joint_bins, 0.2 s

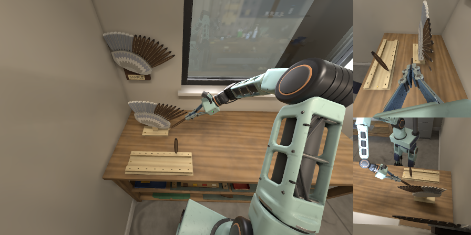R joints 2 44 21 89 38 62 -137, 496 309 224, -26 69 -67, 81 54 23, 2. Torso joints 423. Base. Head 24 45. Camera -5 168 736, 65 29 -71, 41 -91 0

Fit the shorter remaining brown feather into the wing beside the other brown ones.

143 158 133 97 129 157 108 0 128 128 128 128 128 128
